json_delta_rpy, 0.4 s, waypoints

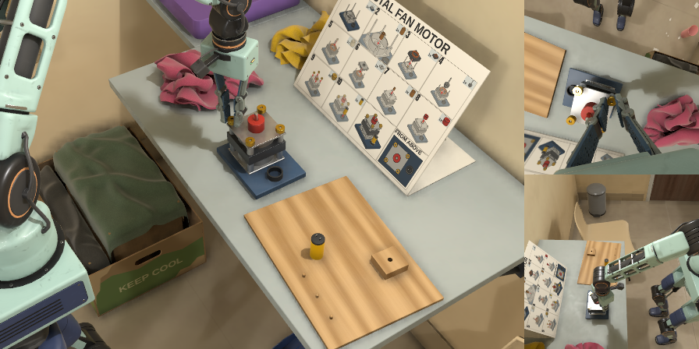R 536 147 122, 0 0 -100, -47 88 0, 17. Base. Camera -60 -761 1092, 41 55 -73, 80 -59 0

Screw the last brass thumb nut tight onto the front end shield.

{"arm": {"position": {"x": 0.2, "y": -0.2, "z": 0.1}, "rotation": {"roll": -0.2, "pitch": -0.4, "yaw": -10.9}, "grip": 0.00}, "base": {"forward": -0.2, "left": 0.1, "turn_left": 0.0}}
